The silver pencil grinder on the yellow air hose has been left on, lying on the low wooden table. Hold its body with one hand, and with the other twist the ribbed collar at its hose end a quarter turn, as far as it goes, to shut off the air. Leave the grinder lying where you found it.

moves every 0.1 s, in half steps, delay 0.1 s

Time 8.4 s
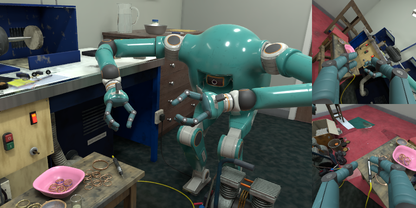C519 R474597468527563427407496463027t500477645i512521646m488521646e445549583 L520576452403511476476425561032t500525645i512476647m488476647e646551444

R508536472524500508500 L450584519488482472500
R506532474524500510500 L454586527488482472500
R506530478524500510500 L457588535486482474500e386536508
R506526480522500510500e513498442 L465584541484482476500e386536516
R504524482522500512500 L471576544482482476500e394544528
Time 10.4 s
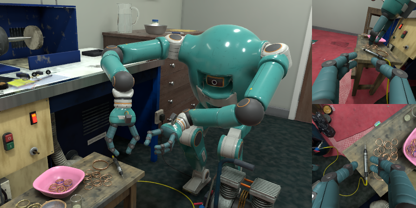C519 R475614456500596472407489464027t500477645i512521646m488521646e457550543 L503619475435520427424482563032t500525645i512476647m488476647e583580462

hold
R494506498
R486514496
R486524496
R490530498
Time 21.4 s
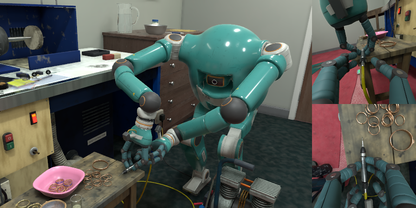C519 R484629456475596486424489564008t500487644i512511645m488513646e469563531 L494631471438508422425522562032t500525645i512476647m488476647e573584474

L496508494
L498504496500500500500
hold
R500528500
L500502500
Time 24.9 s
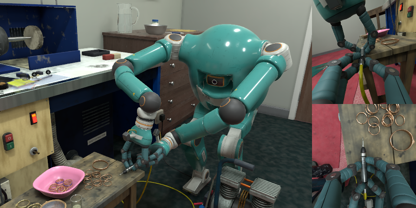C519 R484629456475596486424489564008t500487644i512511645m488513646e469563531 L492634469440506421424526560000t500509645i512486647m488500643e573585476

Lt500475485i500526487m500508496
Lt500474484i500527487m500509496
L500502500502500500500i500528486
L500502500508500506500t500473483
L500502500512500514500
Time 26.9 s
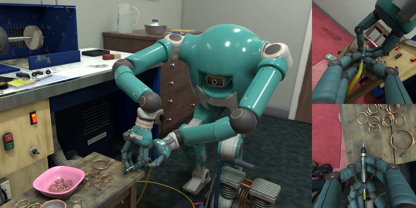C519 R484629456475596486424489564008t500487644i512511645m488512645e469563531 L492632469435505424442432545000t500508644i512486647m488503642e583593474

L502506500526500530500
L502508500526502530500
L502508500526502530500
L502508500526500530500
L502508500524500526500
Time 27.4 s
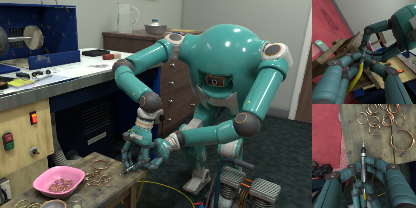C519 R484629456475596486424489564008t500487644i512511645m488512645e469563531 L492631468433503425465410528000t500508644i512486647m488503642e587597474

L502510502514502516500
hold
L502510502502500500500
hold
hold
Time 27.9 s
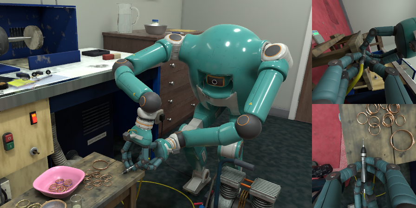C519 R484629456475596486424489564008t500487644i512511645m488512645e469563531 L493631468433502426477404518000t500509644i512487647m488503642e589599475

L502510502508500506500
L502510500514500514500
L502510500516502518500e504506500
L502510502518502518500
L502510502518500518500
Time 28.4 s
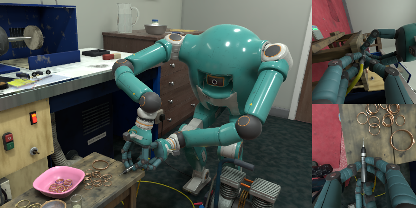C519 R484629456475596486424489564008t500487644i512511645m488512645e469563531 L493631468433501426486402511000t500509644i512487647m488503642e589600475

L502510502516500518500
L502512502516500518500
L502512502518502520500
L502512502518502520500
L502512502518500518500
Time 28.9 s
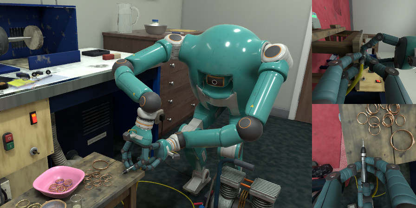C519 R484629456475596486424489564008t500487644i512511645m488512645e469563531 L493631468433499426504400497000t500509645i512487647m488503642e591602476

L502512502518500518500
L502512502516502518500
L502512502516502518500
L502512502516500518500
L498504498500500500500
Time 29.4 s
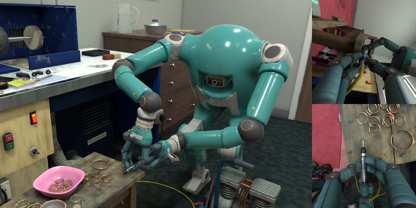C519 R484629456475596486424489564008t500487644i512510644m488512645e469563531 L493630468433498426521404484000t500509645i512487647m488503642e593604477

hold
hold
hold
hold
hold
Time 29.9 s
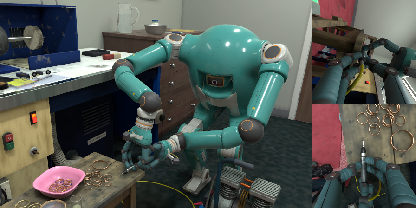C519 R484629456475596486424489564008t500486644i512510644m488512645e469563531 L493630468433498426521404484000t500509645i512487647m488503642e593604478

hold
Lt500475485i500522489m500509494
Lt500490493i500510495m500496500
Lt500509499i500495499m500482503
Lt500517501i500488500m500476504
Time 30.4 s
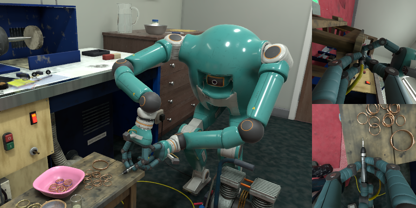C519 R484629456475596486424489564008t500486644i512510644m488512645e469563531 L493630468433498426521404484000t500509644i512487646m488502642e593604478

L500504500t500518502i500487501m500475505
Lt500511502i500489501m500473504
Lt500504500i500496500m500481501
Li500501500m500486500
L502504498498500494500t500499500i500502500m500493500
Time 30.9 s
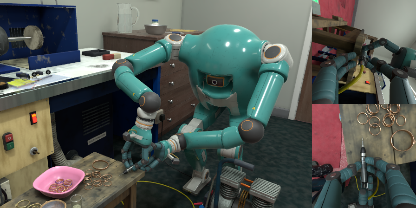C519 R484629456475596486423490563008t500487644i512510644m488513645e469563531 L493631468433498426522404484038t500527646i512473647m488470647e593604477

L510504496490500486500m500498500
L518502496482500480500m500502500
L522500498480500476500m500508500
L524496500482500476500m500510500
L526490502482500476500
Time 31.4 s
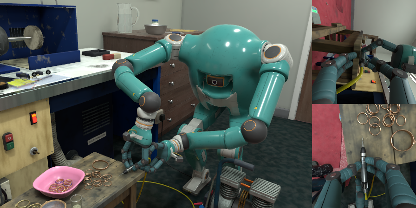C519 R484629456475596486423490563008t500487644i512510644m488512645e469563531 L497630467433499426508400494038t500526645i512475647m488467647e595603475

L526484506480500476500m500505500e508484476
L524474510480500476500
L522470512480500476500
L520466514482500476500
L516464516482498476500
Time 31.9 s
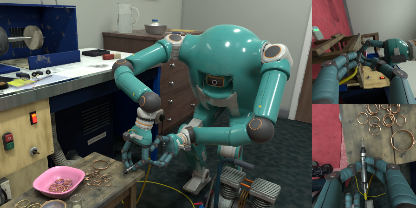C519 R484629456475596486423490563008t500487644i512510644m488512645e469563531 L503625470432501426488401511034t500526645i512475647m488475647e598599468

L510466516480498476500
L506476510484500480500
L502490504
L500500500498500498500
hold
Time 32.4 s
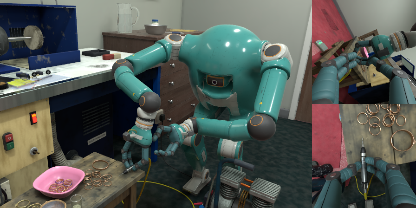C519 R484629456475596486423490563008t500487644i512510644m488512645e469563531 L507617473433503426468409526034t500526645i512475647m488475647e597595465

hold
hold
hold
L498504498
hold
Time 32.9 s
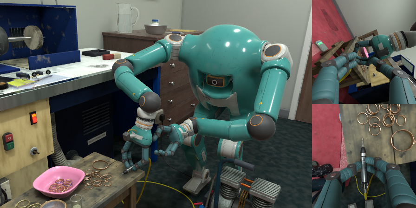C519 R484629456475596486423490563008t500487644i512510644m488512645e469563531 L507617474433502426468409526034t500526645i512475647m488475647e597595466

L498504498
hold
hold
hold
Re502498498
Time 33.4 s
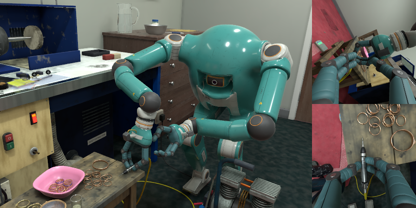C519 R484629456475596486423490563008t500487644i512510644m488512645e469563531 L507617473433502426468409526034t500526645i512475647m488475647e597595466

Re500482494 L498502498
R498528504e500472492
Re502472490
Re504478490
hold
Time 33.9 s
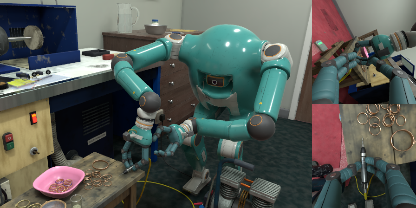C519 R484629455475596485423490563008t500487644i512510644m488513645e469556530 L507617473433502426468409526034t500526645i512475647m488475647e597595466

hold
Rt500525487i500481492m500479491
R496520504t500521489i500484494m500482493
R496512504t500519491i500486495m500484494
R494506504502494500500t500517492i500487495m500485495
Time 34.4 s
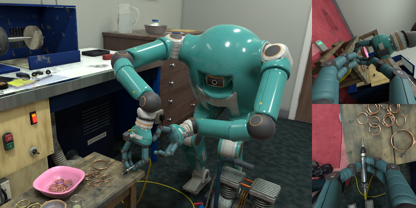C519 R484629455475596485423490564008t500487644i512511645m488512645e469554529 L507617473433502426468409526034t500526645i512475647m488475647e597595466

R492504506502486500500t500515494i500489496m500487496
R490502506500480500500t500512495i500490497m500488496
R490502504500476500500
R488500504500474498500
R488500504500470498500
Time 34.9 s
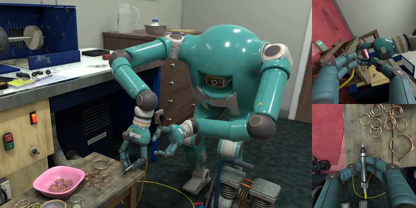C519 R482629456477596483417490555009t500486644i512511646m488513646e466553532 L507617473433502426468409526034t500526645i512475647m488475647e597595466

R488500504500468500500
R488500504500468500500
R486500502500468500500
R486500500500466500500
R484500500500466498500
